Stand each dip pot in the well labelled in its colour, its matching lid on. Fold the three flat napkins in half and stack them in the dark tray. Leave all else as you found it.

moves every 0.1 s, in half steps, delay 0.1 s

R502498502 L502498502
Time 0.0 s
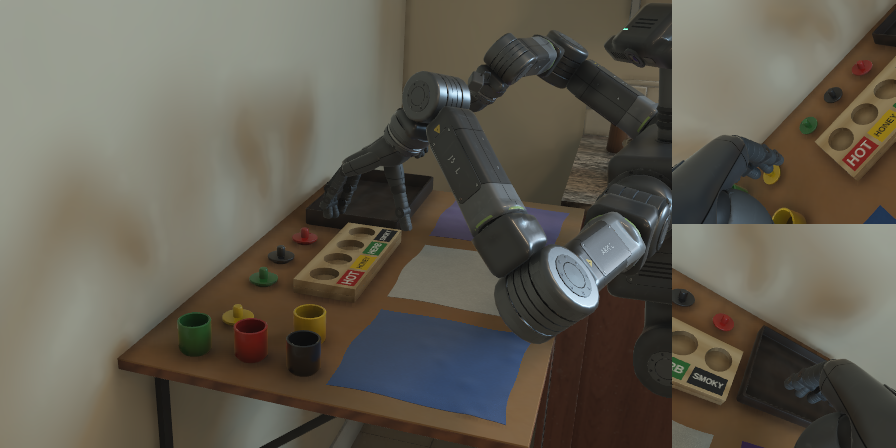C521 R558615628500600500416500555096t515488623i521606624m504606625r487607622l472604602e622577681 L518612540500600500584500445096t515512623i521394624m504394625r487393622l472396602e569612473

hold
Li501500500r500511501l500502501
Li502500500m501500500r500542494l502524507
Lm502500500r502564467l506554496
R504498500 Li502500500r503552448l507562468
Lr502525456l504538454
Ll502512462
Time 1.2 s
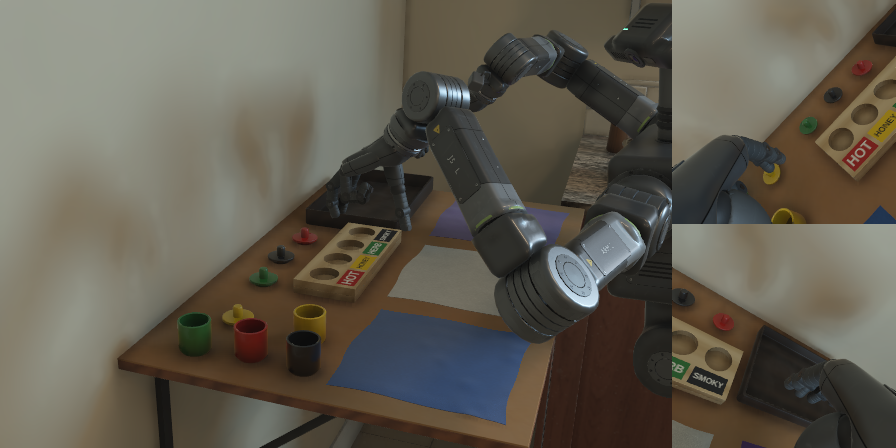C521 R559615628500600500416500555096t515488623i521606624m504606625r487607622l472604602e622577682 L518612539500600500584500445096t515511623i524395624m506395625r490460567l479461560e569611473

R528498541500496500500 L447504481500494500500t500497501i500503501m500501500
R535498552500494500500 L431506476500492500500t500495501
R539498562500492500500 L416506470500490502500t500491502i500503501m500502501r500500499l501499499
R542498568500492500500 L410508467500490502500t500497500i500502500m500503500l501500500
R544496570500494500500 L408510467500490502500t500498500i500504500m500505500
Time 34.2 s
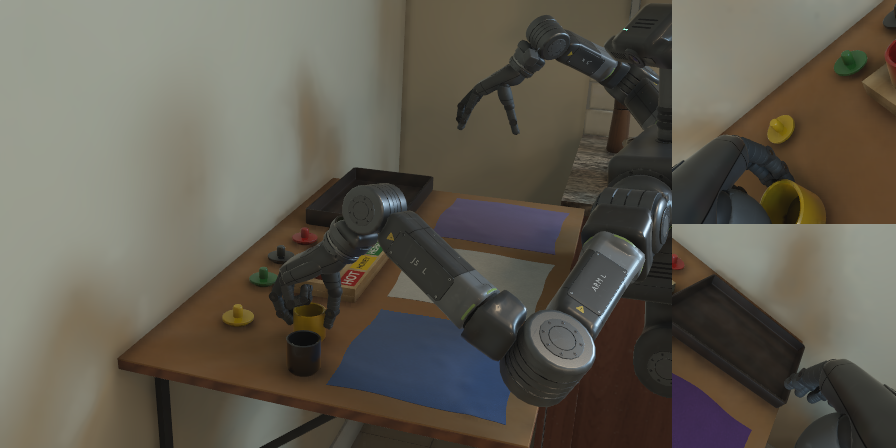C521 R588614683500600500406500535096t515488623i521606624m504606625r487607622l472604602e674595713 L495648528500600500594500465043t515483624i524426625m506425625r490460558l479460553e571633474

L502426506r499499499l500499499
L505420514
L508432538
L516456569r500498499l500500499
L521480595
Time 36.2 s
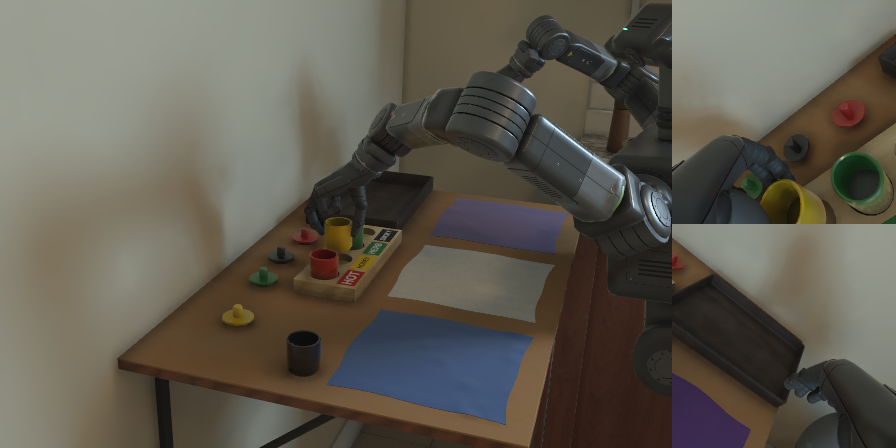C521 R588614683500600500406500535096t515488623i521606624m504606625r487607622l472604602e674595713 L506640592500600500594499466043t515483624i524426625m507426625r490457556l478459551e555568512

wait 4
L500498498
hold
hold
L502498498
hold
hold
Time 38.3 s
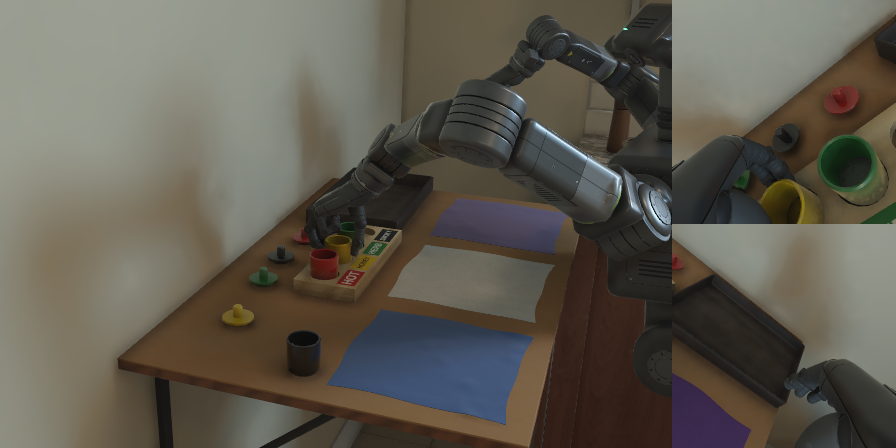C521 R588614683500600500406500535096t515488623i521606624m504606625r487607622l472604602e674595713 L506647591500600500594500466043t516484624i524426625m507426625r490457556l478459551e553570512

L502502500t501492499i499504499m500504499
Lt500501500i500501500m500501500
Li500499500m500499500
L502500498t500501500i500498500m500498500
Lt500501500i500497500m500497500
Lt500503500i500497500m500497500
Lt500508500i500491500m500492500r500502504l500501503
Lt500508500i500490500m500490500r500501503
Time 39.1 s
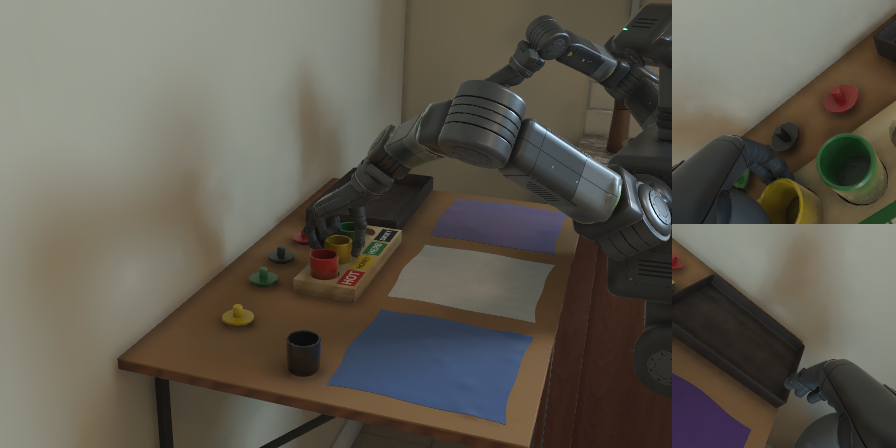C521 R588614683500600500406500535096t515488623i521606624m504606625r487607622l472604602e674595713 L506647591500600500594500466050t515487624i524422625m507422625r490457556l478459551e553570512

Lr500502507l501502506
Lt500502500i499496500r500500504
Lr500500504l500500503
Lr500500502l500500502
Lr500500502
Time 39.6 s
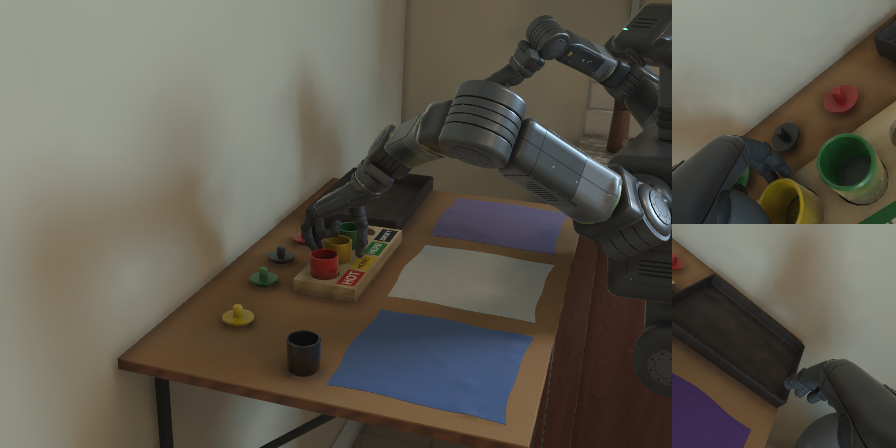C521 R588614683500600500406500535096t515488623i521606624m504606625r487607622l472604602e674595713 L506647591500600500594500466066t515494624i523413625m507413625r490459564l478461558e553570512

Ll501500502
Lr500500502
Lr500501501
Lr500501501
L502496500
L502484500
L502468500
L502446498
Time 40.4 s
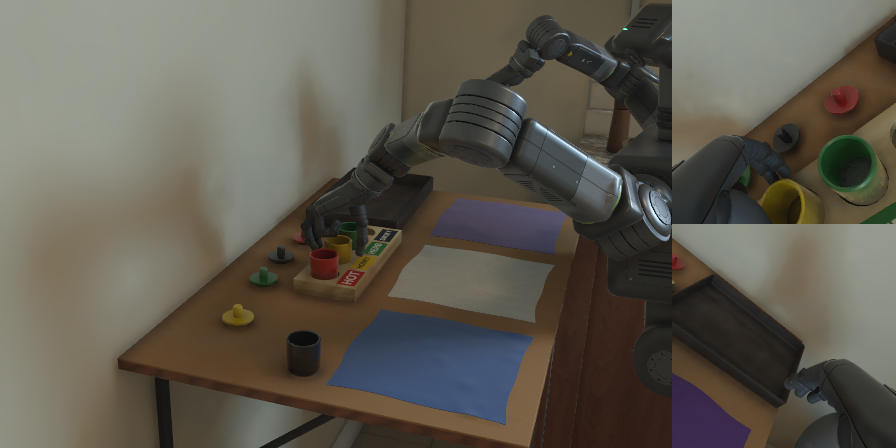C521 R588614683500600500406500535096t515488623i521606624m504606625r487607622l472604602e674595713 L506645591500600500594500466066t515494624i523413625m507413625r490460566l479460559e554569512

L501432490
L496436462
L490452430
L485474405e523542411
L484490397
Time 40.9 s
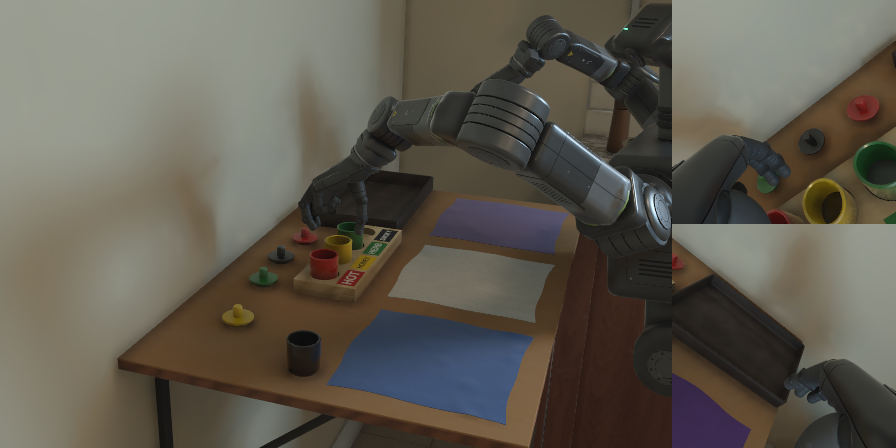C521 R588614683500600500406500535096t515488623i521606624m504606625r487607622l472604602e674595713 L505633581500600500594500466066t515494624i523413625m507413625r490460566l479460559e559570500

L484500395
L484500395
L484498397
L484498395
L484498397
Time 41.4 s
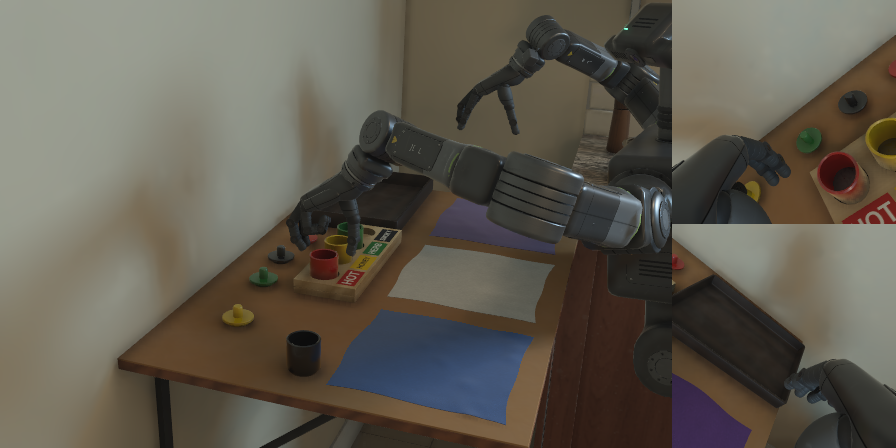C521 R588614683500600500406500535096t515488623i521606624m504606625r487607622l472604602e674595713 L501633556500600500594500465066t515494624i523413625m507413625r490460566l479460559e566589480

L482498395
L482498397
L484498397e500658494
L484500397e500636508
L484500395e507596510
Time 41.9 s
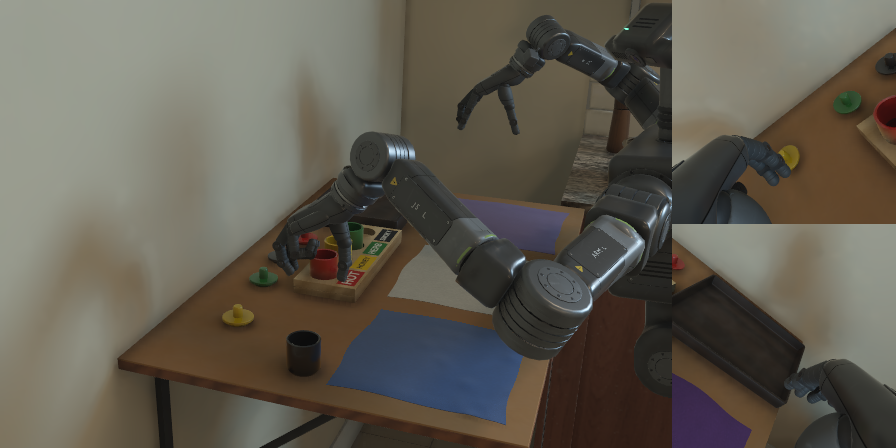C521 R588614683500600500406500535096t515488623i521606624m504606625r487607622l472604602e674595713 L497633531500600501594500465066t515494624i523413625m507413625r490460566l479460559e568624474

L484500395
L486500397
L487510413
L490524434
L496530462
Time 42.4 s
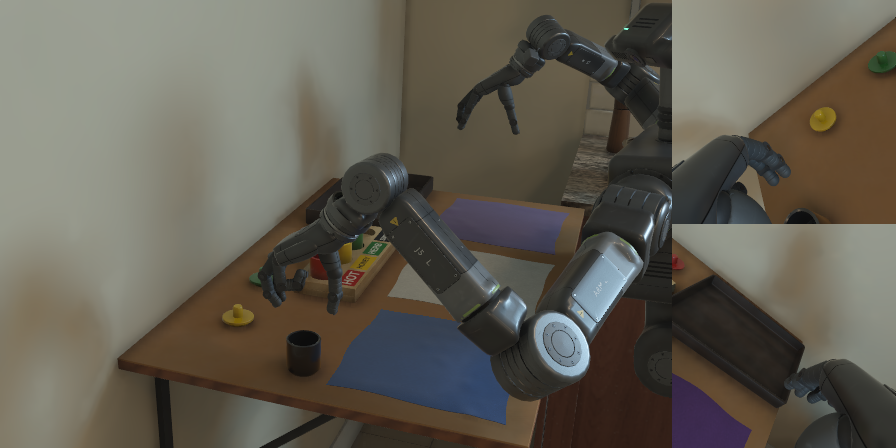C521 R588614683500600500406500535096t515488623i521606624m504606625r487607622l472604602e674595713 L493636509500600501594500465066t515494624i523413625m507413625r490460566l479460559e570637476

L499528484
L502516500
hold
hold
hold
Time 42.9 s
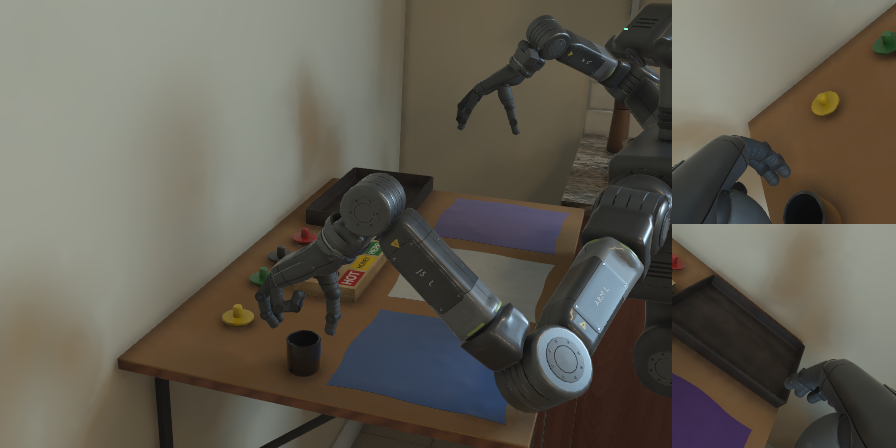C521 R588614683500600500406500535096t515488623i521606624m504606625r487607622l472604602e674595713 L493640507500600500594500465066t515494624i523413625m507413625r490460566l479460559e571641477

hold
hold
hold
L502496504
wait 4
L502498500e509486487
Le517472477
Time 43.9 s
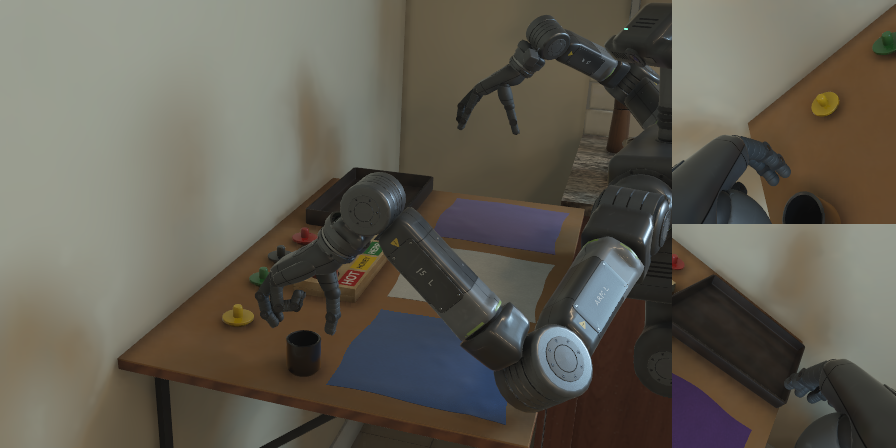C521 R588614683500600500406500535096t515488623i521606624m504606625r487607622l472604602e674595713 L493640508500600500594500465066t515494624i523413625m507413625r490460566l479460559e572640476

Le519462473
Le519462475
Le517466479
Le513470483
Le513474485
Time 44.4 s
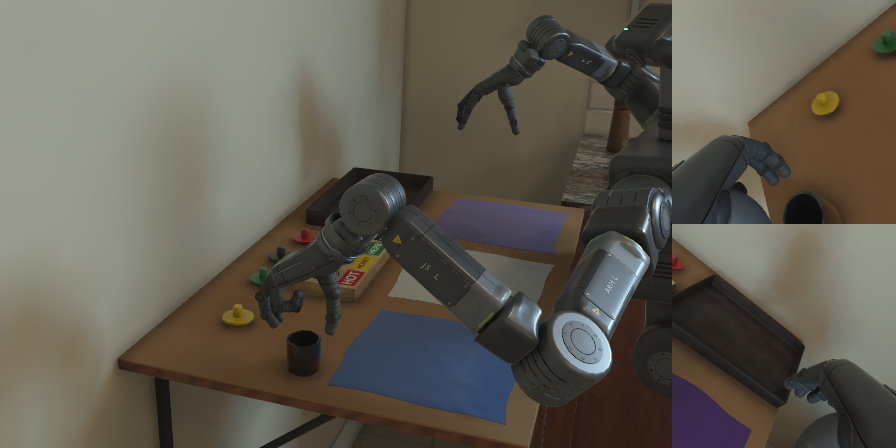C521 R588614683500600500406500535096t515488623i521606624m504606625r487607622l472604602e674595713 L493640507500600500594500465066t515494624i523413625m507413625r490460566l479460559e576631471

Le509472487
Le511472487
Le509472489
Le508476492
Le508474492
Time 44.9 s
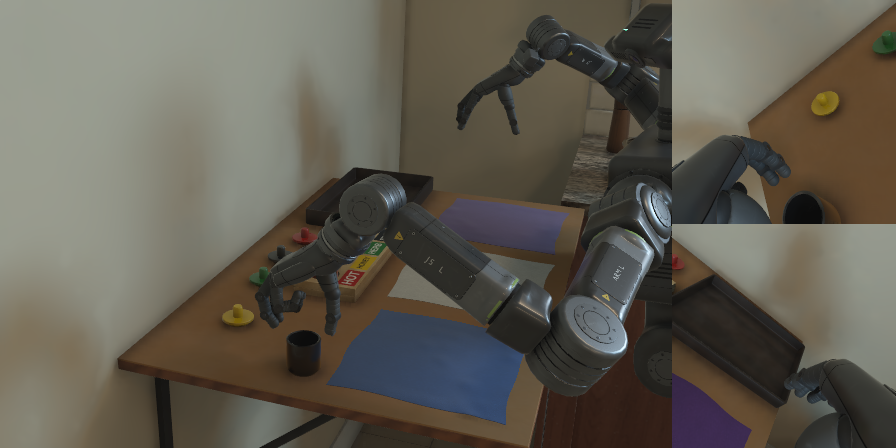C521 R588614683500600500406500535096t515488623i521606624m504606625r487607622l472604602e674595713 L493640507500600500594500465066t515494624i523413625m507413625r490460566l479460559e579625468

L502498502
Le506480494
Le506478494
Le508474492
hold
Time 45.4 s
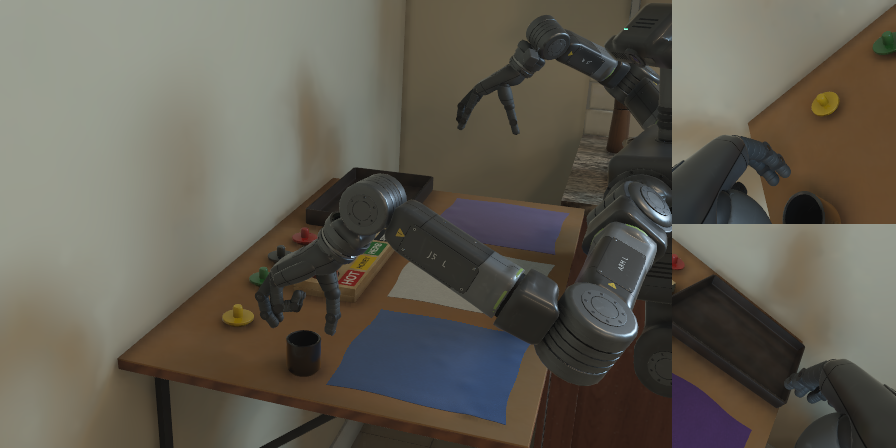C521 R588614683500600500406500535096t515488623i521606624m504606625r487607622l472604602e674595713 L493640507500600500594500466066t515494624i523413625m507413625r490460566l479460559e580620466

Le504484496
hold
hold
hold
hold
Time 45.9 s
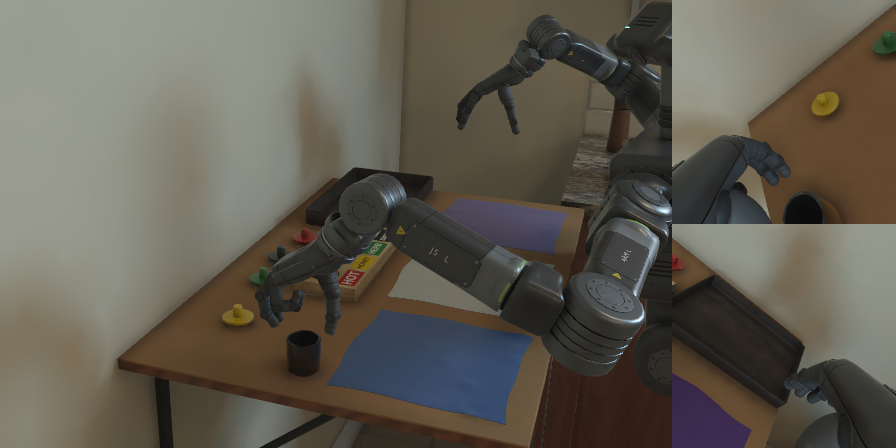C521 R588614683500600500406500535096t515488623i521606624m504606625r487607622l472604602e674595713 L493640507500600500594500465066t515494624i523413625m507413625r490460566l479460559e581618466

hold
L502508502
L502520502
L502534502
L502538502e510516497
L502536502e506520500
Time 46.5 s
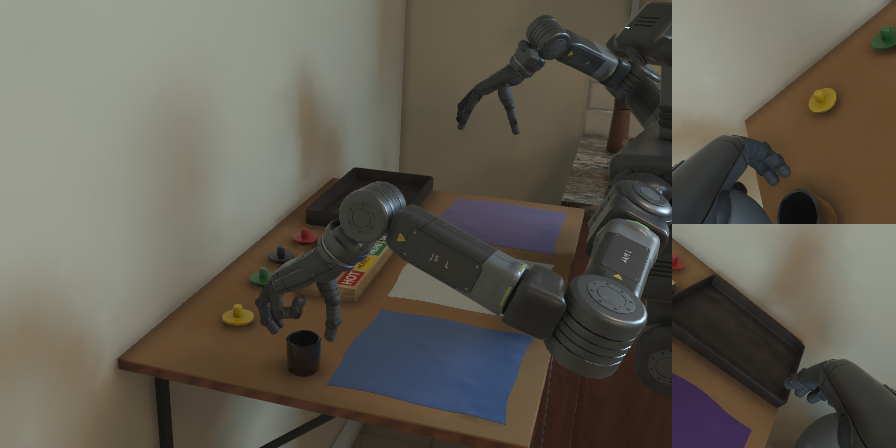C521 R588614683500600500406500535096t515488623i521606624m504606625r487607622l472604602e674595713 L493645508500600500594500465066t515494624i523413625m507413625r490460566l479460559e582619465

L502528502e504518500
L500514502
hold
hold
L502498502
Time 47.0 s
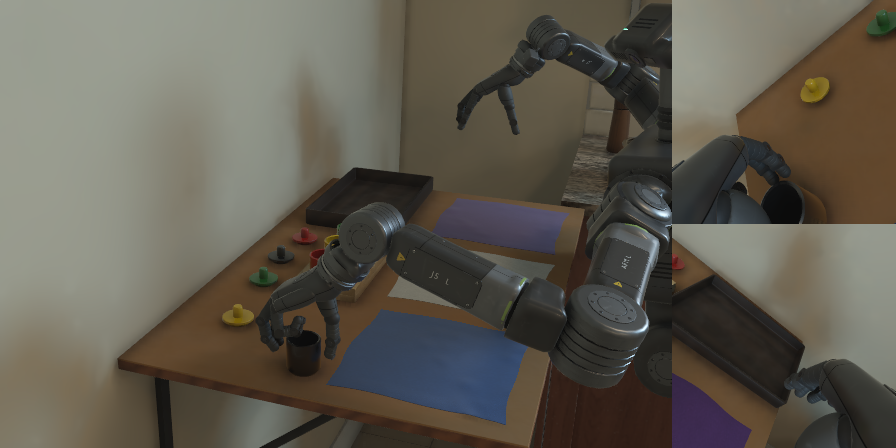C521 R588614683500600500406500535096t515488623i521606624m504606625r487607622l472604602e674595713 L493650508500600500594500465066t515494624i523413625m507413625r490460566l479460559e583622465

hold
Lt500495500i500505500m500505500
hold
Lm500505500
Lt500496500i500505500m500505500
Lt500496500i500505500m500505500
Lt499496500i500505500m500505500
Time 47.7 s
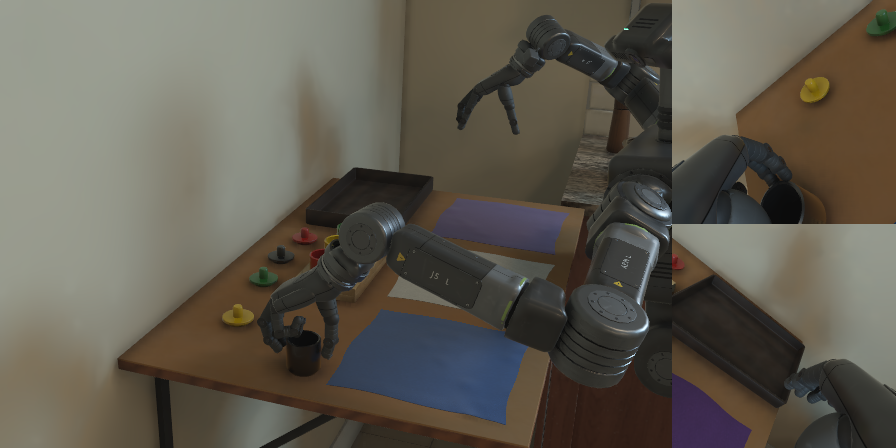C521 R588614683500600500406500535096t515488623i521606624m504606625r487607622l472604602e674595713 L493650508500600500594500465054t516488624i523419626m507420625r490460566l479460559e583622465

Lt499496500i500505500m500505500
Lt500496500i500505500m500505500
Lt500496500i500505500m500505500
Lt500501500i500505500m499500500
Lt500496499i500501499m500502499
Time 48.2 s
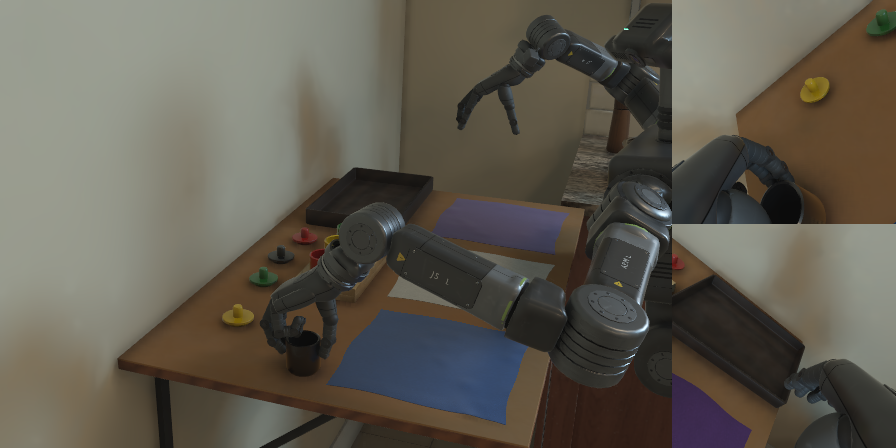C521 R588614683500600500406500535096t515488623i521606624m504606625r487607622l472604602e674595713 L493650508500600500594500465045t515485625i523426626m507425626r490460566l479460559e583622465

Lt501489499i500503499m500504499r500500498l500500498
Lt501483498i499505499m500507498r500500497
Li499506499l501500497
Lt501485498i499508499m500509498r500500497
Lr500500497l501499498
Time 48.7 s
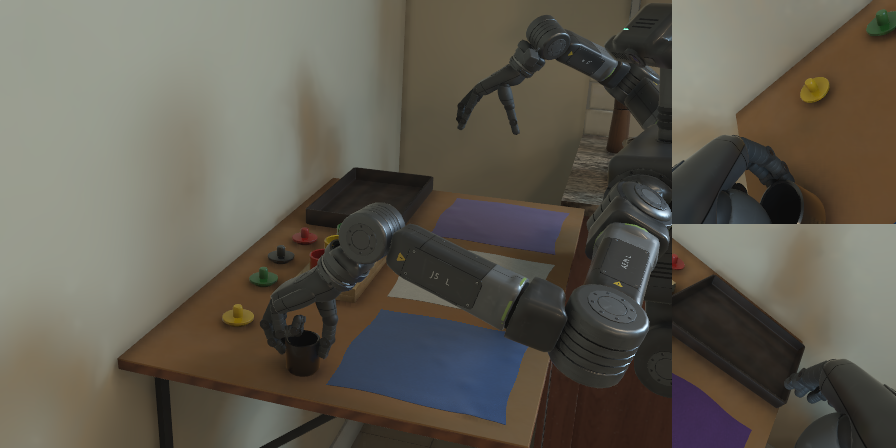C521 R588614683500600500406500535096t515488623i521606624m504606625r487607622l472604602e674595713 L493650508500600500594500465043t515483625i523426625m506425625r490460563l479460557e583622465

Ll500500498
Lr500500497l500500498
hold
L502496500r500499497l500499498
L502484500
L500468502e490508507
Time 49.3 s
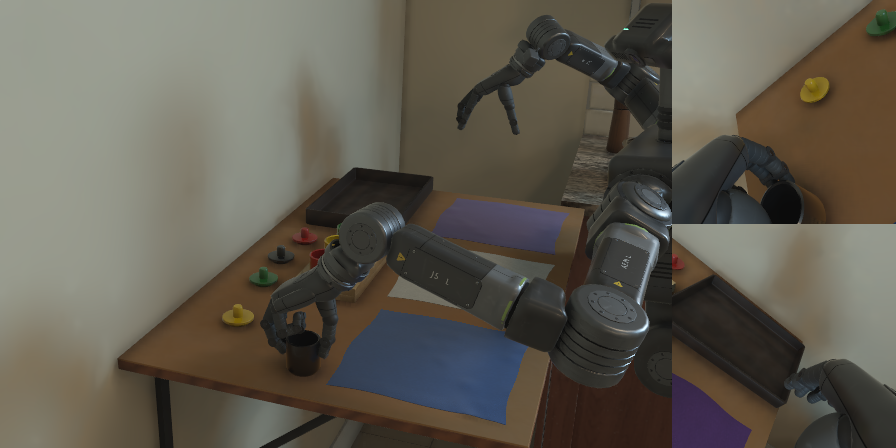C521 R588614683500600500406500535096t515488623i521606624m504606625r487607622l472604602e674595713 L493650507500600500594500465043t515484625i524427625m507426625r490459558l479459553e583622465

L500448502r500499498l500499498e481510511
L500434504
L502426508
L507428518r499499499
L512444545
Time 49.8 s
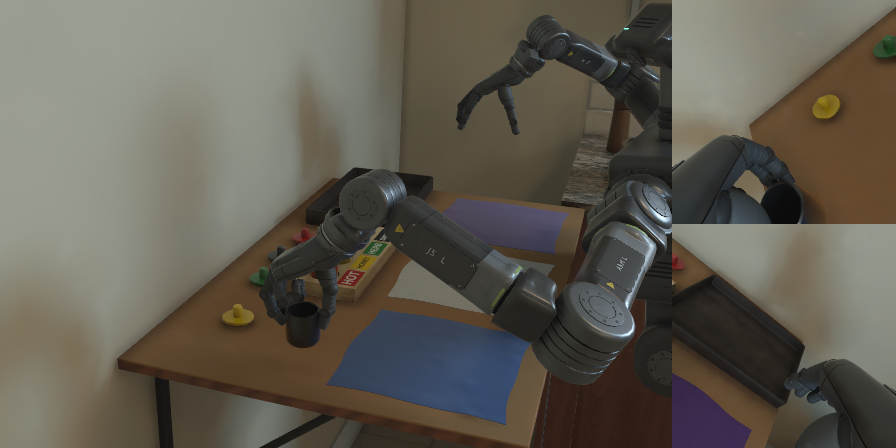C521 R588614683500600500406500535096t515488623i521606624m504606625r487607622l472604602e674595713 L493635509500600500594500465043t515484625i524427625m507426625r490458556l478458551e578621468

L518468573
L521484597
L524494603
L526496605
L526498603
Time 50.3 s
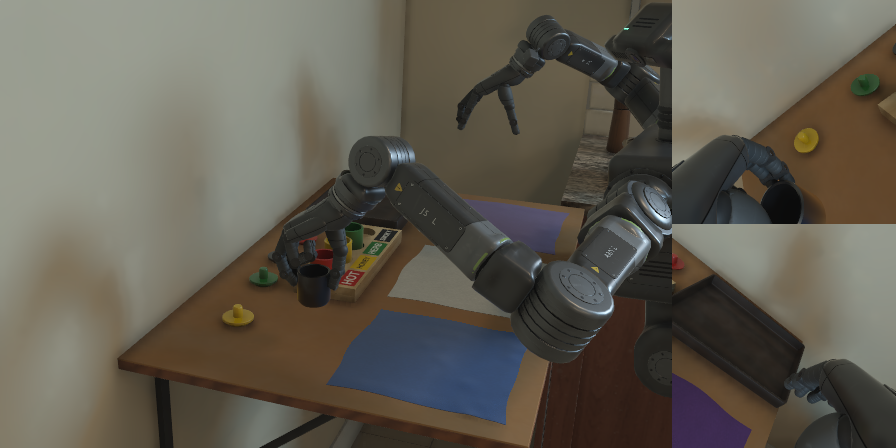C521 R588614683500600500406500535096t515488623i521606624m504606625r487607622l472604602e674595713 L498631529500600500594500465043t515484625i524427625m507426625r490458556l478458551e572615471

L526498605
L524496605
L526496603
L526496603e456460540
L526498603
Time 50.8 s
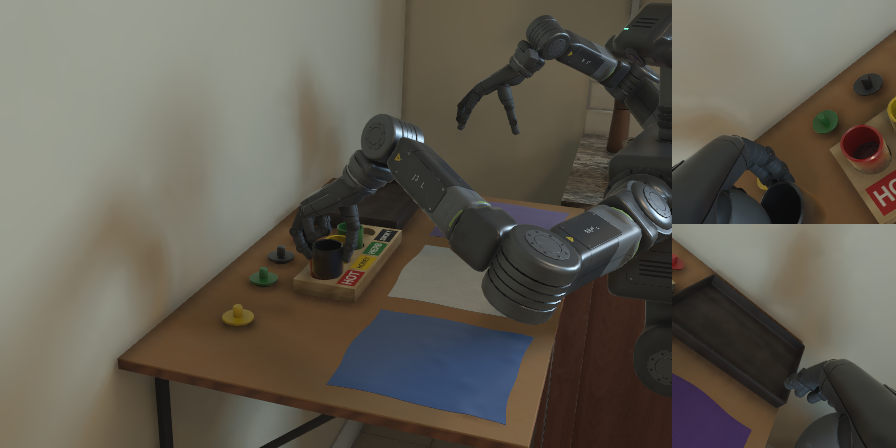C521 R588614683500600500406500535096t515488623i521606624m504606625r487607622l472604602e674595713 L503631554500600500594500466043t515484625i524427625m507426625r490458556l478458551e562605479

L524498603
L524496603
L526496603
L526496603e458458572
L525496601e462456578
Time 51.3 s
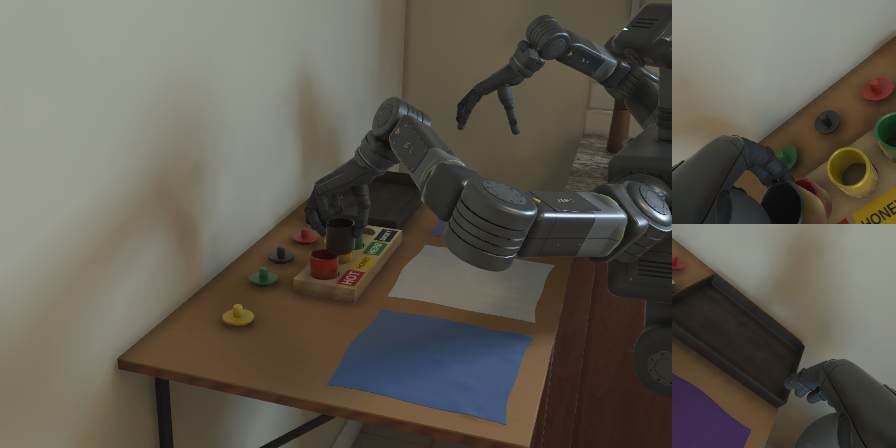C521 R588614683500600500406500535096t515488623i521606624m504606625r487607622l472604602e674595713 L508631579500600500594500465043t515484625i524427625m507426625r490458556l478458551e551594494

L525496601e468450582
L525496601
L525496601
L525496601
L525496601
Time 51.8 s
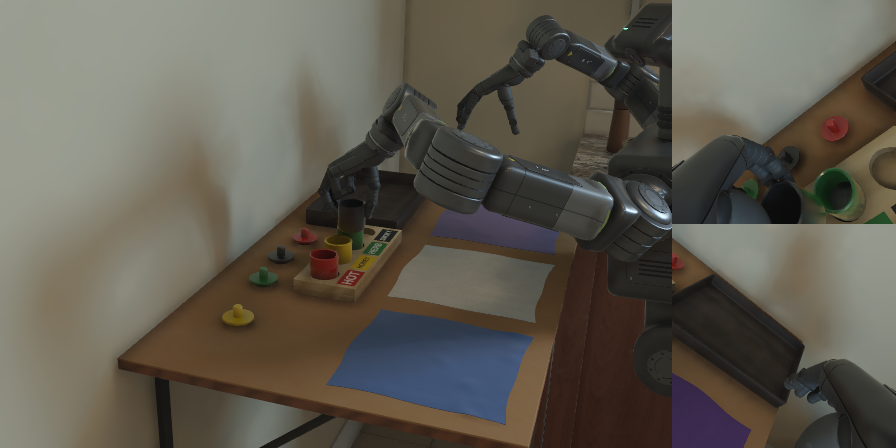C521 R588614683500600500406500535096t515488623i521606624m504606625r487607622l472604602e674595713 L513631603500600499594499465043t515484625i524427625m507426625r490458556l478458551e545583515

L525498601e485480597
L523504593
L520514583
L513528553
L507540526
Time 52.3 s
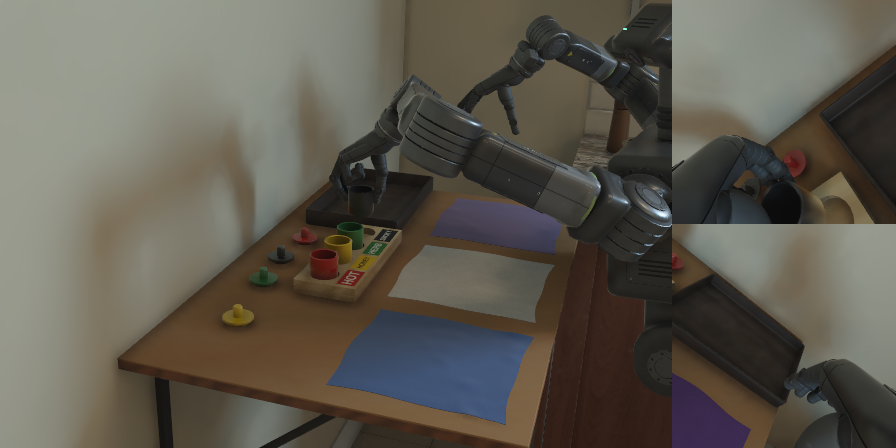C521 R588614683500600500406500535096t515488623i521606624m504606625r487607622l472604602e674595713 L518634624500600499594499465043t515484625i524427625m507426625r490458556l478458551e542580536

L502542504
L502532498
L502518498
hold
hold
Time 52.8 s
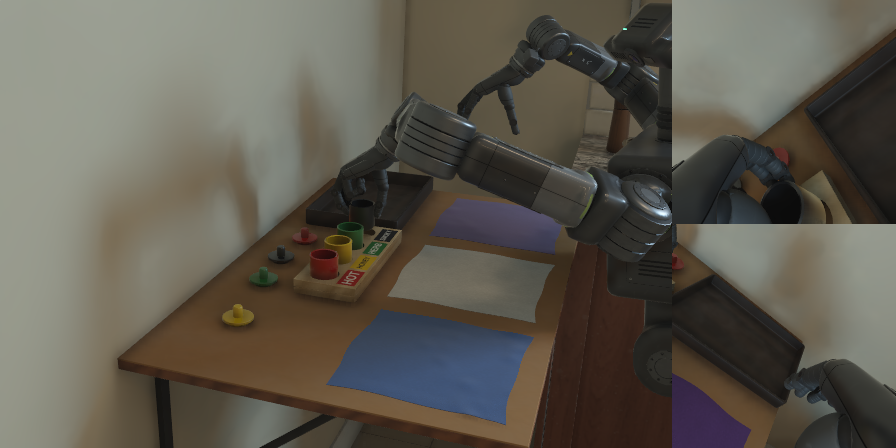C521 R588614683500600500406500535096t515488623i521606624m504606625r487607622l472604602e674595713 L518641625500600500594500465043t515484625i524427625m507426625r490458556l478458551e541582537

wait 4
L500498494
hold
hold
hold
L502502498
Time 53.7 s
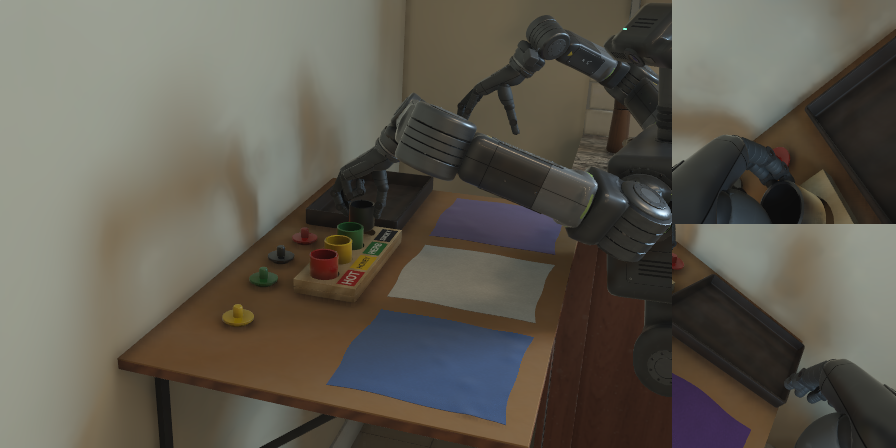C521 R588614683500600500406500535096t515488623i521606624m504606625r487607622l472604602e674595713 L518641625500600500594500465043t515484625i524427625m507426625r490458556l478458551e541582537

L504508498
L504514498
L504516498e494514500
L502514498
R502498498 L502514498
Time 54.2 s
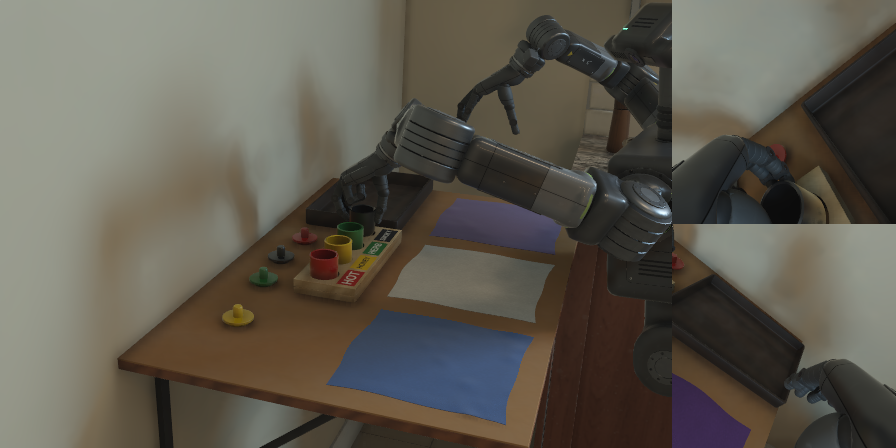C521 R588614683500600500406500535096t515488623i521606624m504606625r487607622l472604602e674595713 L519645625500600500594500465043t515484625i524427625m507426625r490458556l478458551e540584537

L500514498
L502514498
hold
hold
hold
Lt500492499i500504500m500504499
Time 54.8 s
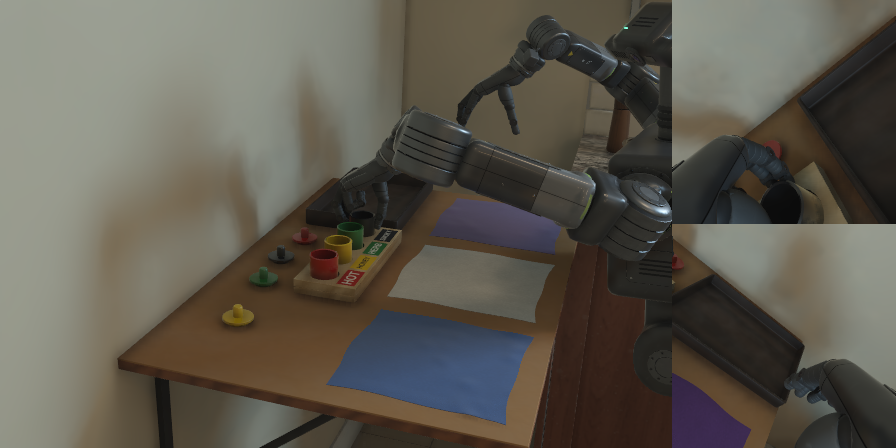C521 R588614683500600500406500535096t515488623i521606624m504606625r487607622l472604602e674595713 L518647625500600500594500466044t515485625i524426626m507425625r490458556l478458551e540585537

Lt499500500i500501500m500501500
Lt500501500i500499500m500499500
Lt500502500i500498500m500498500
Lt500502500i500497500m500498500
Lt500503500i500497500m500497500
Lt500507500i500491500m500492500r500500503l500501503
Lt500508500i500489500m500490500r500501503
Lt500505500r500502507l501502506
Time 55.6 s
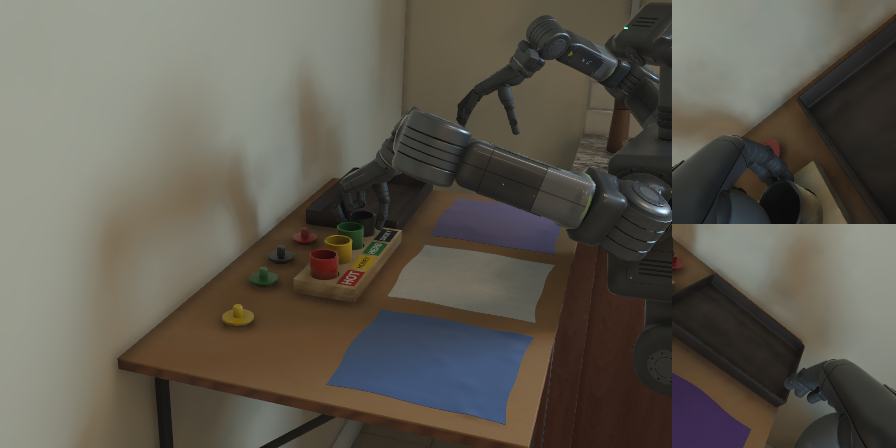C521 R588614683500600500406500535096t515488623i521606624m504606625r487607622l472604602e674595713 L519647625500600500594500465057t515490625i524419626m507419626r490458557l478459552e540585537

L500498498r500500504
Lr500501503l500500503
Lr500500502l500500502
Lr500500502
Lr500500502
Lr500500502l501500501
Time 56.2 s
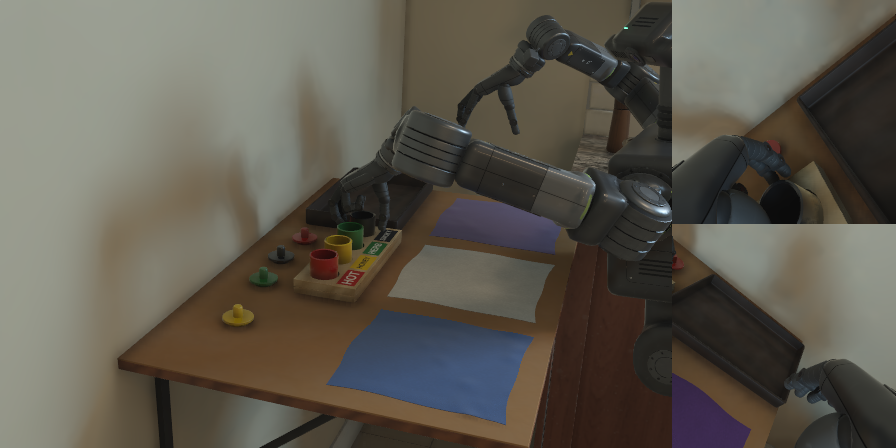C521 R588614683500600500406500535096t515488623i521606624m504606625r487607622l472604602e674595713 L518647624500600500594500466066t515494625i524412626m507413625r490459565l478461559e540585537

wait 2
L502484498
L502470498
L500448500
L496438500t500498500i500502500m500503500
L470436504t500499500i499500500m500501500
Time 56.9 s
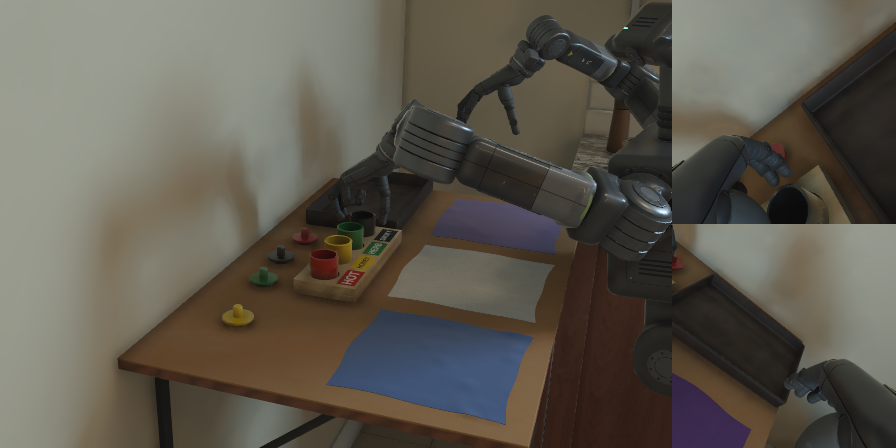C521 R588614683500600500406500535096t515488623i521606624m504606625r487607622l472604602e674595713 L518641625500600500594500466066t515494625i524412626m507413625r490459565l479460559e541582537

L442450505t500494500i500502500m500503500r500500499l500500499e500500506
L418470510t500497500i500504500m500504500r500501501l500501500
L408490511t500494500i500507500m500505500
L403500513i500510500m500505500r500500501l500500501e482548531
Re498500500 L410512509502500502500i500505500m500505500e473582525
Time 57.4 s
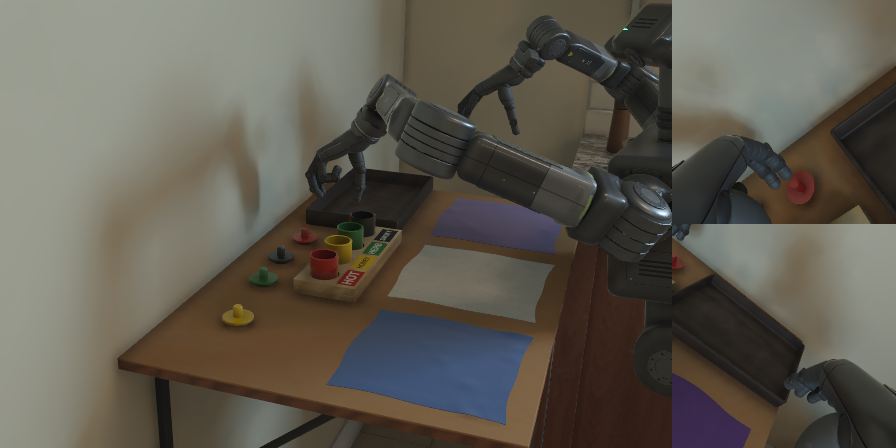C521 R588614683500600500406500535096t515488623i521606624m504606625r487607622l472604602e674595713 L502633627501600500594499465055t515488625i524418626m507419626r490460566l479461559e540584541

L434532504t500497500i500505500m500506500e477578515
L462548498t500496500i500503500e490538505
L486546497e498510498
L498532498t500500499e500500500
L502516498t500496499i500503499m500503499r500500499l501500499
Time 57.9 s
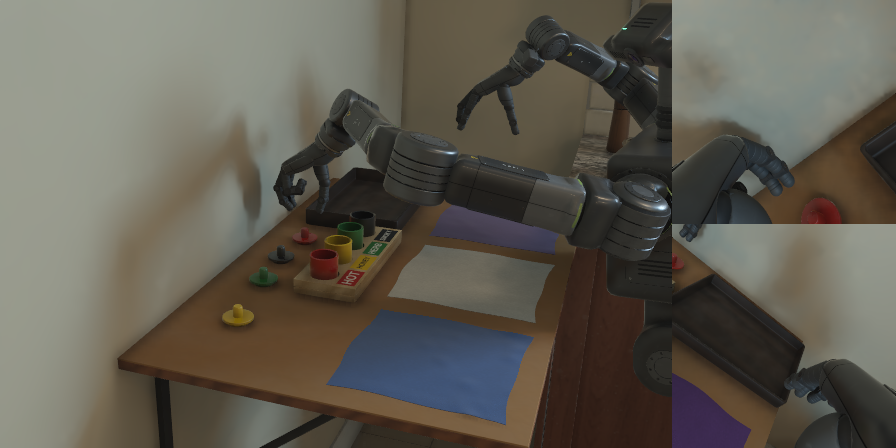C521 R588614683500600500406500535096t515488623i521606624m504606625r487607622l472604602e674596713 L490642628500600500594500465043t515483625i524425626m507425626r490460566l478461560e537594542

Lt500498500i500501500m500501500r500501500l501500500
L502500498t500497500i500502500m500502500r500501500
Lt500499500i500499500m500499500r500500501
hold
hold
